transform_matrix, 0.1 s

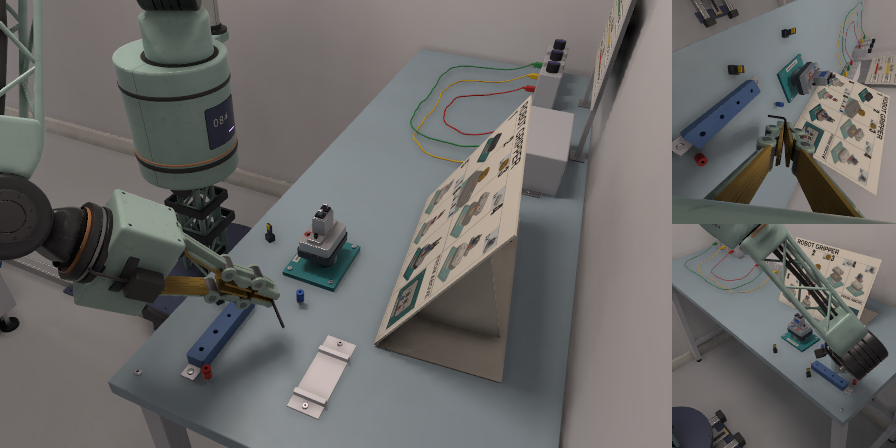R 626 -601 99, 51 59 -62, 43 45 78, 3. Camera 928 -1038 629, -31 73 -61, 91 41 2
matrix: -0.743 0.435 0.509 0.626 0.669 0.448 0.593 -0.601 0.029 0.781 -0.624 0.099; gripper: 0.003

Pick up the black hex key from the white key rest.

matrix: -0.546 0.553 0.630 0.610 0.780 0.059 0.623 -0.594 0.307 0.831 -0.463 0.102; gripper: 0.000
